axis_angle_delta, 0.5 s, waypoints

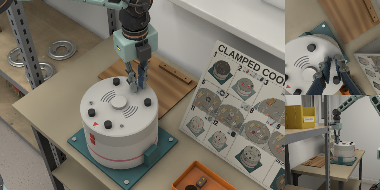R 524 0 921, 0 -1 -100, 98 -19 0, 15. Base. Camera 43 -602 1754, 42 51 -75, 76 -65 -2

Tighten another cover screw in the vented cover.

position: 0.1 -0.1 0.0; rotation: 0.00 0.01 1.00 58.8
base: 0.0 0.0 0.0
